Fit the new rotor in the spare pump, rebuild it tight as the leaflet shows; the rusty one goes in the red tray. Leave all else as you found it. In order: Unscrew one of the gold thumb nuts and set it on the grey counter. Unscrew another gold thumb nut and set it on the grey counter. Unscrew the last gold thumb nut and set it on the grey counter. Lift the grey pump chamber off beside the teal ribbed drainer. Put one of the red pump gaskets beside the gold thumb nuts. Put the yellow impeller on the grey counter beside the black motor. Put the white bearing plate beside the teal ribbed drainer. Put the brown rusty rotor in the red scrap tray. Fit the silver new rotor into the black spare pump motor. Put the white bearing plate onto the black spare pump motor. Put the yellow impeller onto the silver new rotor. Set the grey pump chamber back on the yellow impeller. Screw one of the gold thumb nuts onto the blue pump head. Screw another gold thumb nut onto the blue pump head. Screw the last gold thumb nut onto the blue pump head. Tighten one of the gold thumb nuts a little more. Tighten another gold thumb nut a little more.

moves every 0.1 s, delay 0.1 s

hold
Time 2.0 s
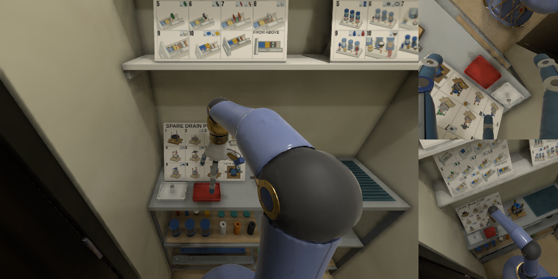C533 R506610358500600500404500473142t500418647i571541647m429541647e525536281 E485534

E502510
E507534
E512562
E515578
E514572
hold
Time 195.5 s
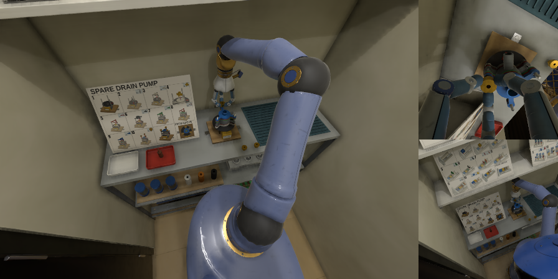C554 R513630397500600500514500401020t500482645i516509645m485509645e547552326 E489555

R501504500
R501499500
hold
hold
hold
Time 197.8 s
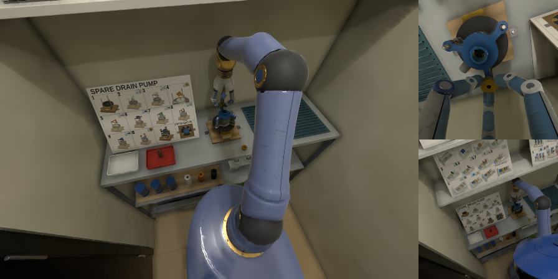C554 R513630397500600500423500563019t500483646i516509646m486509645e532546322 E489555

R500500500500557500500
R500500500500559500500t500510495i484493492m512493494
R500500500500559500500
R500500501500557500500e493500499
R500500501501557500500
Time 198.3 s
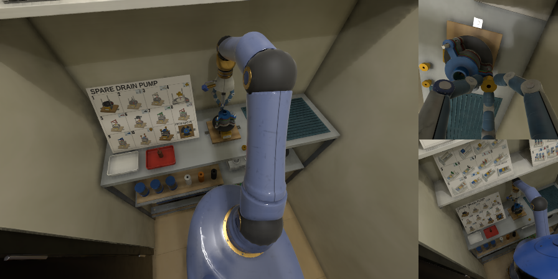C554 R513631397500600500515500599019t500483646i517509646m486509645e526546321 E489555

R500500501501558500500
R500500501500559500500
R500500501500559500500
R501500501501557500500
R501500501501558500500
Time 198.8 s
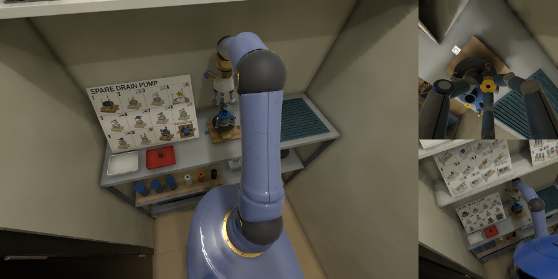C554 R513631397500600500593500537019t500482646i516508645m485508645e522546320 E489555

R501500501500558500500
R501500501500558500500
R501499501500558499500
R501499501501558499500
R501500501501557500500
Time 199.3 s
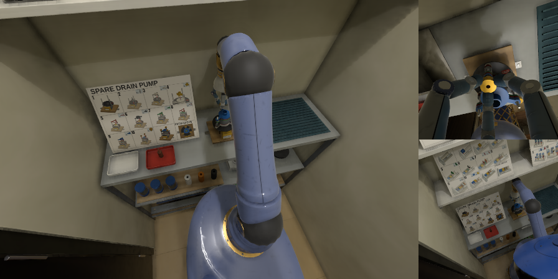C554 R513631397499600500578500438019t500482646i515509645m485508645e516546320 E489555

R501499501501554500500
R502499501500535500500
R502499500500514499500
hold
Rt501510495m514493492
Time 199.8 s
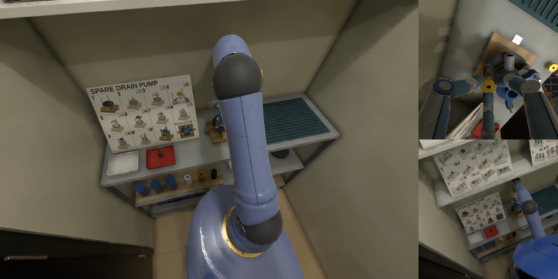C554 R513631397500600500517500402019t500483645i515509645m484509645e512547319 E489555

R501500500500499500500t501508497i489494495m511495495
Rt500503499i496498499m504498499
R501500500500495500500t500499500i501500500m499500500
R501501500499476500500t500499500i501501500m499501500
R501501500499455500500t500498500i502501500m499501500
R501501500500444500500t500498500m499502500
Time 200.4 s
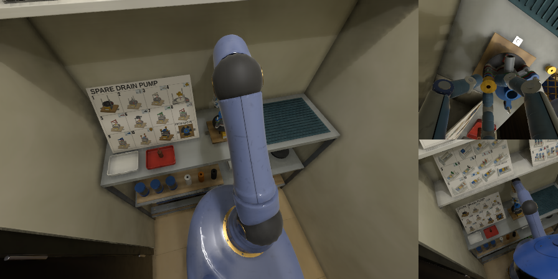C554 R513631397500600500530500405023t500481646i516510646m482509646e512547320 E489555

R500500499500442500500t500497500i502501500m499501500
R500499499500443500500e515497501
R501500500500443500500
R501500501500442500500t500499500i502501500m498501500
R500500500499443500500t500498500
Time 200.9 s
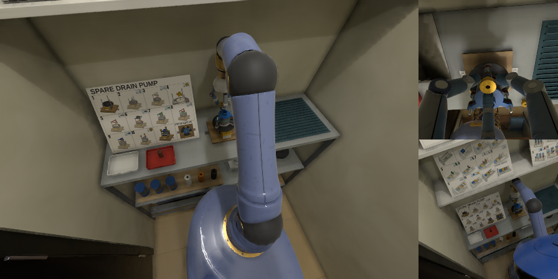C554 R513631397500600500597500476028t500478646i519512646m481511646e519546320 E489555

R500500500499442500500
R500500500500442500500i501500500
R500500500500442500500
R500499500499442500500
R500500500499442500500
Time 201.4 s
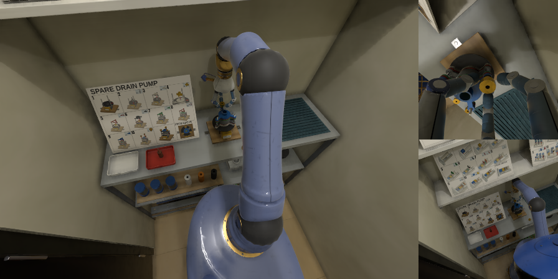C554 R513631397500600501570499572031t500476646i520512646m480512646e524546321 E489555

R500500500500443500500m499501501
R500500500500443500500
R500500500500443500500i501500500
R500500500499442500500
R500500499499442500500
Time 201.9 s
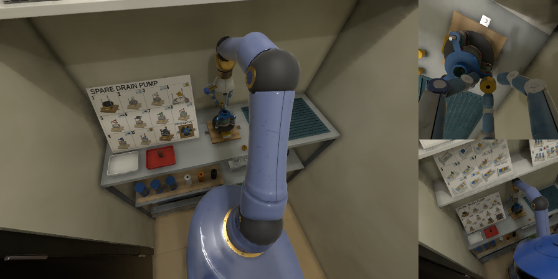C554 R513631397500600501474499596032t500476646i521512646m479512647e529546321 E489555

R500500500500442500500
R500500500500443500500
R500500500500443500500
R501500500500442500500
R501500500500442500500
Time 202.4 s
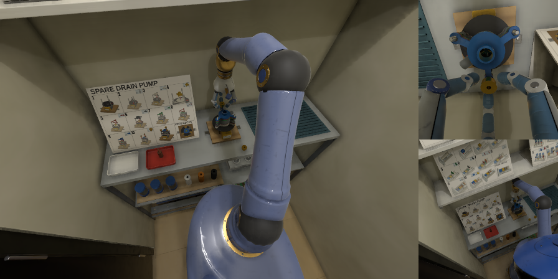C554 R513631397500600500403500526033t500476646i521512646m478513647e534547322 E489555

R500500500500442500500e515505504
R500500500500442500500
R500499500500442500500
R500499500500442500500
R500500500500442500500
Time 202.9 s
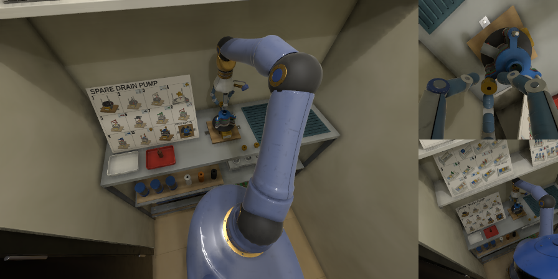C554 R513631397500600500429500429033t500476646i521512646m478513647e541549324 E489555

R500500500500443500500
R500500499500447500500
R500500499500465500500
hold
R500500500
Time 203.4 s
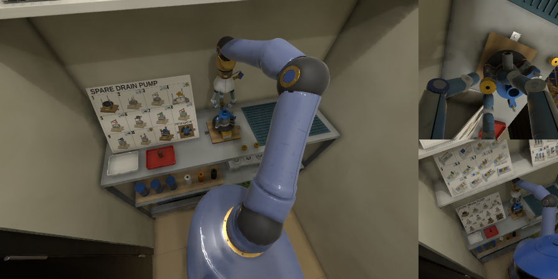C554 R513631397500600500512500401033t500476646i521512646m478513647e547552326 E489555

R500500500500500500500
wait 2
R500499500t500501501i498499501m503498500
Rt500504501i496498501m505497500
Ri496498500
Rt500505500i495497500m505497500
Ri497498499m503498499
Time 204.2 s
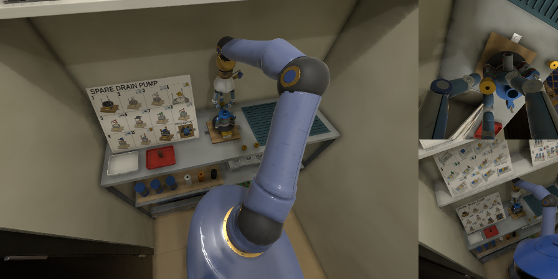C554 R513631397500600500515500401026t500479647i519511647m482511647e547552326 E489555

Rt500505498i495497498m506496497
Rt500506497i493496496m508495495
Rt500507496i493496496m509495495
R500500500500504500500t500507497i492496496m510494495
R500499500500523500500t500508496i491495495m512493494
R500499500500544500500m511493494
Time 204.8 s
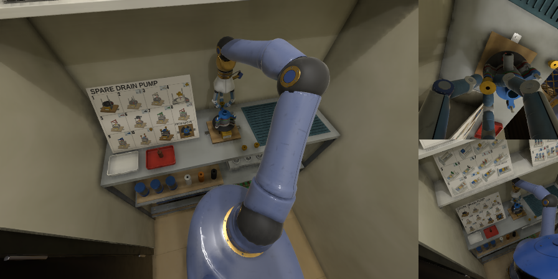C554 R513631397500600500513500401021t500481646i515508646m484510646e547552326 E489555

R501499500500555500500t500509496i490495495m512492494
R501499500500557500500t500510496i488494494m513491493
R501499500500558500500t500511495i486494493m514490492
R500499500500558500500i485493492m515489491
R500499500500559500500t500511495
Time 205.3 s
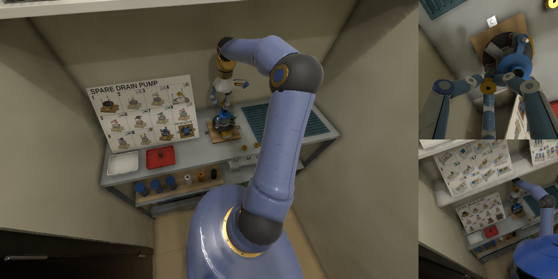C554 R513631397500600500429500429020t500482646i515508646m485510646e541549324 E489555

R500499500500558500500
R501499500500557500500
R501499500500558500500
R501499500500558500500
R501498500500558500500e492499499
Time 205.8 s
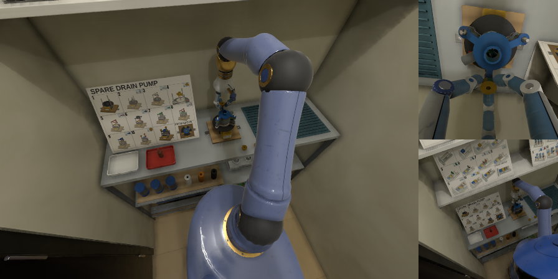C554 R513631397500600501404499526019t500482646i515508646m485510646e534547322 E489555

R501498500500558500500
R501499500500558500500
R500499500500558500500
R500498500500558500500
R500498500500558500500
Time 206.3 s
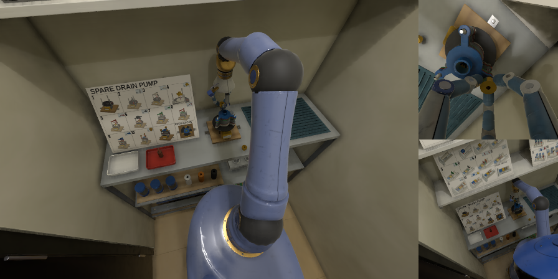C554 R513631397500600500474500597019t500482646i516508646m485509646e529546321 E489555

R501498500500557500500
R501498500500558500500
R500498500500557500500
R500498500501558500500
R500498500501558500500
